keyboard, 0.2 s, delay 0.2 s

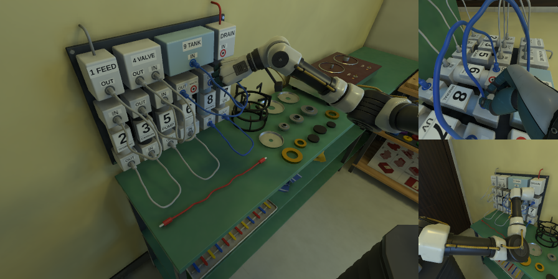R 34 392 721, -50 63 59, -76 0 -65, 0, tips 19 36 125, 17 55 126, 6 43 73, -10 40 66, -21 39 59. Base. Camera 1481, 1 67 74, 100 -1 0

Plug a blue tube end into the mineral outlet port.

> a1 f1 w1
